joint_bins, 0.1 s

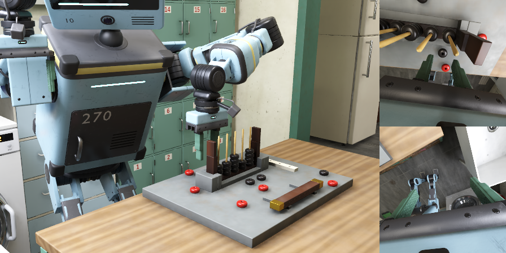R joints 31 128 31 127 139 -89 47, 314 -297 300, 0 0 -100, 0 -100 0, 110. L joints 148 34 -117 120 -74 70 83, 425 139 97, 1 0 -100, 10 -100 0, 40. Torso joints 373. Base. Camera 1325 -510 476, -81 53 -26, 55 84 1

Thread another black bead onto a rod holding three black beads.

128 128 128 128 128 128 128 255 124 127 125 129 122 124 136 92 128 128 128 128
